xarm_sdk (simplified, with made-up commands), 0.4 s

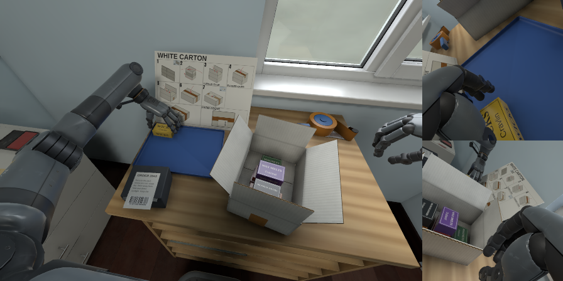R 433 -343 242, 11 15 -98, 54 82 18, 14, tips 17 32 123, 25 61 125, 6 62 124, -14 62 121. L 627 299 44, -1 -4 -100, 4 100 -4, 96, tips 17 12 122, 29 -105 124, 6 -106 125, -18 -106 121. Base. Camera 128 13 560, 66 11 -74, 16 -99 0
right.set_servo_cartesian([433.5, -343.0, 242.3, 169.5, 0.6, 146.9])
right.set_gripper_position(120)
right.move_thumb(17.1, 31.6, 123.4)
right.move_index(24.8, 61.5, 124.7)
right.move_middle(5.6, 61.9, 124.5)
right.move_ring(-14.0, 62.3, 120.6)
left.set_servo_cartesian([626.9, 299.1, 44.3, -177.9, -0.6, 177.5])
left.set_gripper_position(850)
left.move_thumb(16.6, 11.6, 122.2)
left.move_index(29.0, -105.1, 123.8)
left.move_middle(5.6, -105.7, 124.5)
left.move_ring(-17.9, -106.0, 120.9)
base.move(0.0, 0.0, 0.0)

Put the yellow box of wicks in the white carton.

right.set_servo_cartesian([433.6, -343.3, 242.1, 169.5, 0.6, 146.9])
right.move_thumb(16.5, 31.0, 124.0)
right.move_index(25.0, 61.4, 124.7)
right.move_middle(5.6, 61.9, 125.1)
right.move_ring(-14.2, 62.3, 120.7)
left.set_servo_cartesian([627.3, 299.0, 30.4, -177.9, -0.6, 177.5])
left.move_thumb(16.7, 11.7, 122.6)
left.move_index(29.4, -105.3, 123.9)
left.move_middle(5.6, -105.9, 124.5)
left.move_ring(-18.4, -106.2, 120.9)
